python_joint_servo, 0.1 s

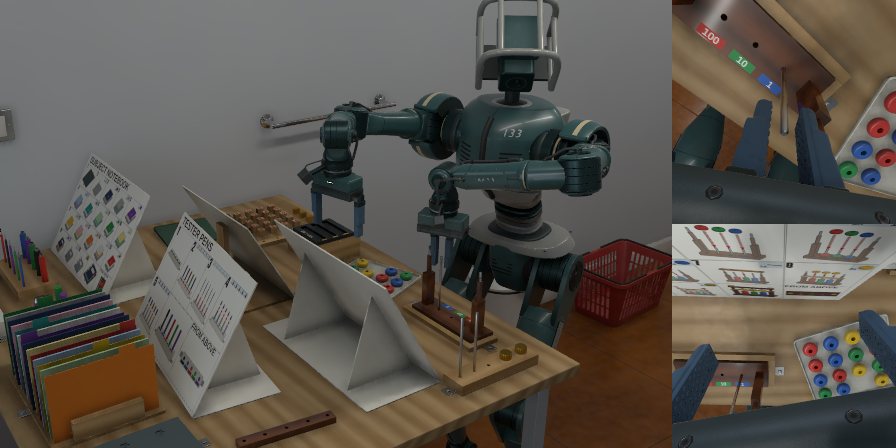R joints 102 11 -89 49 -83 101 -141, 593 -96 266, -1 0 -100, 0 -100 0, 110. L joints 103 25 -104 109 99 -78 -84, 393 51 150, 0 -1 -100, 24 -97 1, 20. Torso joints 398. Base. Camera 1906 1060 994, -69 -61 -38, -66 75 -1
right.servo_j([1.781, 0.183, -1.550, 0.849, -1.447, 1.754, -2.463])
right.gripper.move(0.110)
left.servo_j([1.804, 0.432, -1.814, 1.904, 1.732, -1.363, -1.467])
left.gripper.move(0.020)
torso.move(0.398)
base.move(0.000, 0.000, 0.000)

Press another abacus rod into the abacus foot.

right.servo_j([1.781, 0.182, -1.551, 0.847, -1.448, 1.754, -2.463])
left.servo_j([1.860, 0.463, -1.782, 1.885, 1.800, -1.413, -1.519])
